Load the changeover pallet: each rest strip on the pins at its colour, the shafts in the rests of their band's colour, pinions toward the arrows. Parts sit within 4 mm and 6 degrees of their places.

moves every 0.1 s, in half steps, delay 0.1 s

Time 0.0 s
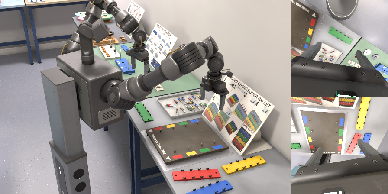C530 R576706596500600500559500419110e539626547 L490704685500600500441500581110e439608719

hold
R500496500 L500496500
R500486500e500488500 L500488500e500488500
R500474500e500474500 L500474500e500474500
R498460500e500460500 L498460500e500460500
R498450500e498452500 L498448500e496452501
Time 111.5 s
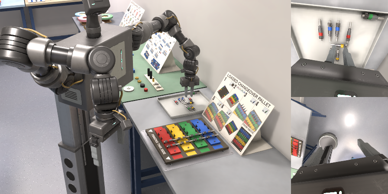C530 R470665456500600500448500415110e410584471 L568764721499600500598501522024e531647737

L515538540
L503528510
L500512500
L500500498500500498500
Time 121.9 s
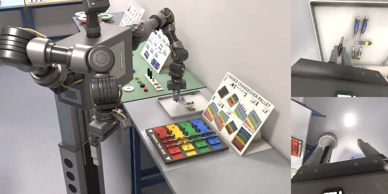C530 R470665456500600500448500415110e410584471 L545762704500600500600500507013e528644739

L472474350498568500500
L464478351500568500500
L460482352500568500500
L458486350500568500500e621570347
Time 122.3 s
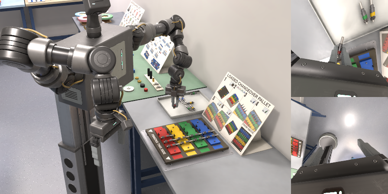C530 R470665456500600500448500415110e410584471 L540757675500600500593500463013e543653727

L454492351500568502500e621562313
L451498355500568502500e612540274
L445504360500568500500e588526248
L442514368500564500500e554520247
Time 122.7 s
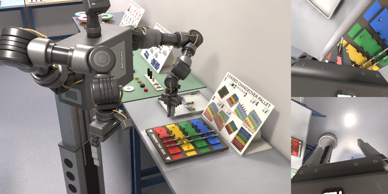C530 R470665456500600500448500415110e410584471 L532755647500600499567500426013e566665694

L442526382500558500500e519524278
L458538423500538500500e498530361
L477542463500520500500
L493532493
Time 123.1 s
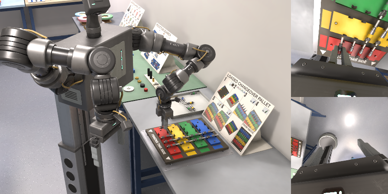C530 R470665455500600500448500415110e410584471 L522760625500600500535500406013e573670652

L500518502
hold
hold
hold
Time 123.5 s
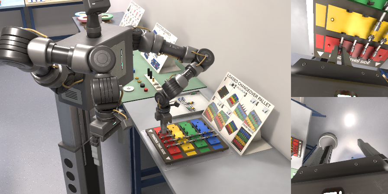C530 R471664456500600500448500415110e410584471 L521764624500600500533500406013e572673652

hold
hold
L500508502
L500516502
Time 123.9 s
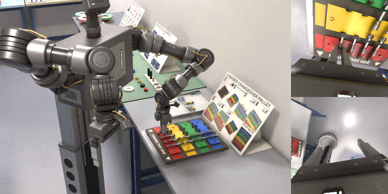C530 R470665455500600500448500415110e410584471 L521764624500600500533500406013e572673652

L500514500
L500508498500500500510
L500502498500500500504
L500498500
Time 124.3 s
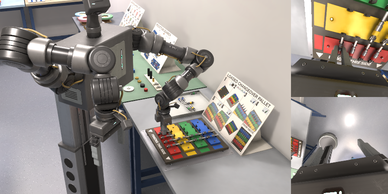C530 R470665456500600500448500415110e410584471 L521766624500600500533500406013e571675653

L501474504500502500500
L506450515500506500500
L521452556500524500500
L537470600500544500500
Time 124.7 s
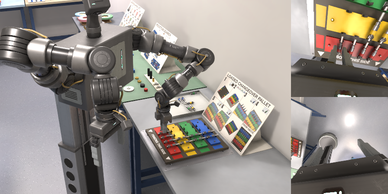C530 R470665455500600500448500415110e410584471 L522762625500600500531500405017e572672652

L548488633500556500500
L551498641498560500500
L551502643500562500500e417454731
L551504641500562500500e398442707
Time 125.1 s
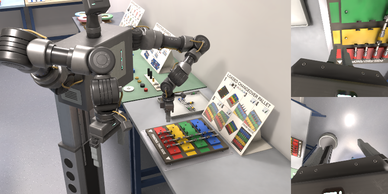C530 R470665455500600500448500415110e410584471 L530758646500600500500500400017e568665688

L550504637500562500500
L550504635500562500500
L552506634500562500500
L552508638500562500500
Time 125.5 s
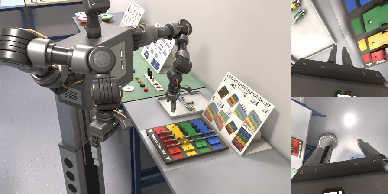C530 R470665455500600500448500415110e410584471 L539759672500600500460500408017e547654723

L552510638500560500500
L552510638500562500500
L550512635500562500500
L550514633500560498500
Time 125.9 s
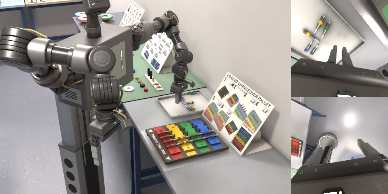C530 R470665456500600500448500415110e410584471 L549761699499600500428500431017e530647737

L549520627500558498500
L543526615500552500500
L528534575500534500500
L515536534500516500500
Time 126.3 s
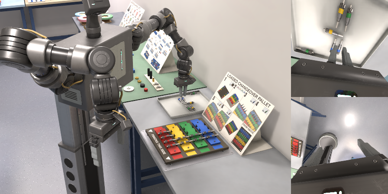C530 R470665455500600500448500415110e410584471 L558765723500600500407500463017e526644739

L503526508
hold
hold
hold
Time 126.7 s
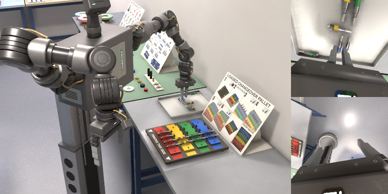C530 R471665456500600500448500415110e410584471 L560770728499600500405499469017e530647738

hold
hold
hold
hold
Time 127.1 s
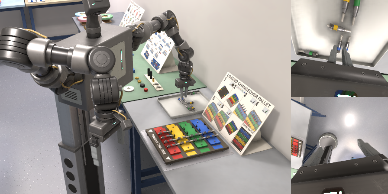C530 R470665456500600500448500415110e410584471 L560770728500600500405500469017e530646738

hold
hold
hold
L500518502500496500500
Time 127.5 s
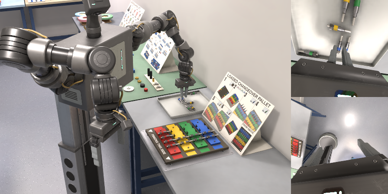C530 R470665455500600500448500415110e410584471 L560770728500600500405500469017e530646738

L500534502500494498500
L500534500
L500520500500498500500
L500508500
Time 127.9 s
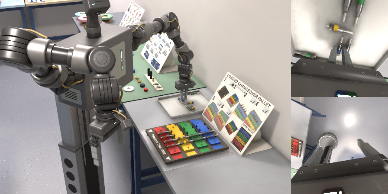C530 R470665456500600500448500415110e410584471 L560775728500600500406500467017e532649736

hold
hold
L500500500500500500490
hold
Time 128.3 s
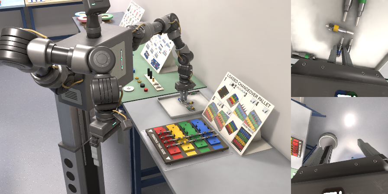C530 R470665455500600500448500415110e410584471 L560776728500600500406500466017e533650735

hold
hold
hold
hold
L501472496500498500500
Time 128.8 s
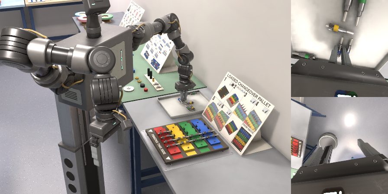C530 R470665455500600500448500415110e410584471 L560776728500600500406500466013e533650735

L502444484500492500500
L509432442500474500500
L515440399500454500500
L523450368500440500500
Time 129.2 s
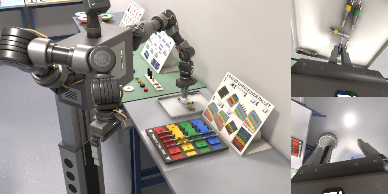C530 R470665456500600500448500415110e410584471 L561766722500600500410500456013e529646738

L528460357500434500500
L529470355500432500500
L527476355500432502500
L527480355500432500500e585524428
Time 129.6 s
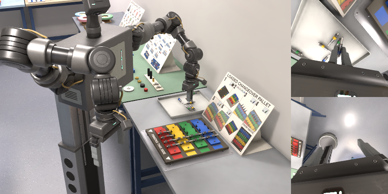C530 R470665455500600500448500415110e410584471 L566759695501600500437500422013e536648733

L525482353500432500500e590524414
L527484355502432500500e590520403
L525490353500432502500
L527498353500430500500
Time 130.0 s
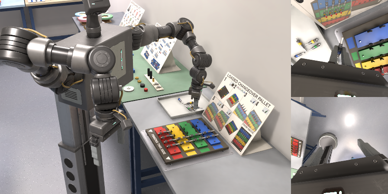C530 R470665456500600500448500415110e410584471 L571756667500600500477500403013e552653718

L525504353500430500500
L523518364500436500500
L521528380500444500500
L514538422500462498500
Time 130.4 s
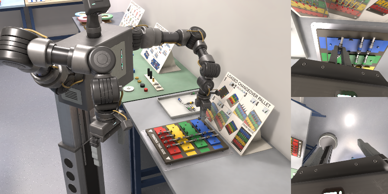C530 R470665455500600500448500415110e410584471 L576757640499600500520500402013e567659695

L505540463500480498500
L501530492
L500516502
hold
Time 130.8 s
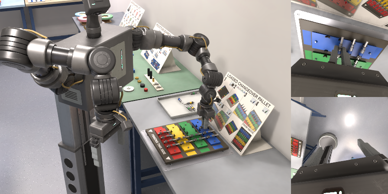C530 R470665455500600500448500415110e410584471 L578764632500600500533500406013e570664684

hold
hold
hold
hold
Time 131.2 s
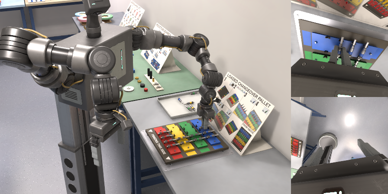C530 R470665455500600500448500415110e410584471 L578764632500600500533500406013e569665685

L500508502
L500514502
L500514500
L500508500500500500511
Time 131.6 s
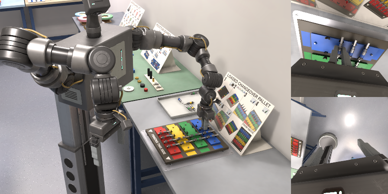C530 R470665456500600500448500415110e410584471 L578766633500600500533500405013e569666684

hold
hold
hold
L500496500
